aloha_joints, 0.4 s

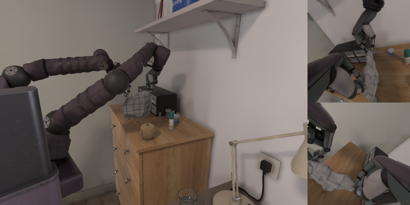R joints -18 -50 -51 80 -33 84 -38, 36 -717 201, 2 7 -100, 96 -27 0, 0, tips 13 35 140, 17 48 142, 7 37 65, -9 36 58, -23 36 52. L joints -71 70 53 53 -64 57 49, 79 -578 198, -16 -13 -98, -31 95 -8, 0, tips 14 -33 140, 15 -46 142, 7 -37 65, -10 -36 57, -23 -35 52. Torso joints 497. Camera -785 -61 410, 74 -62 -26, -64 -77 0
[-1.243, 1.221, 0.919, 0.918, -1.121, 0.991, 0.847, 0.00, 0.014, -0.033, 0.140, 0.015, -0.046, 0.142, 0.007, -0.037, 0.065, -0.010, -0.036, 0.057, -0.023, -0.035, 0.052, -0.314, -0.872, -0.882, 1.391, -0.575, 1.461, -0.671, 0.00, 0.013, 0.035, 0.140, 0.017, 0.048, 0.142, 0.007, 0.037, 0.065, -0.009, 0.036, 0.058, -0.023, 0.036, 0.052, 0.497]

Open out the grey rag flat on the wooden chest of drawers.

[-1.252, 1.226, 0.928, 0.896, -1.112, 1.006, 0.834, 0.00, 0.016, -0.051, 0.134, 0.018, -0.027, 0.132, 0.007, -0.037, 0.065, -0.009, -0.036, 0.058, -0.023, -0.035, 0.052, -0.321, -0.870, -0.881, 1.372, -0.574, 1.482, -0.682, 0.00, 0.016, 0.044, 0.137, 0.017, 0.038, 0.137, 0.007, 0.037, 0.066, -0.009, 0.036, 0.057, -0.023, 0.036, 0.052, 0.497]
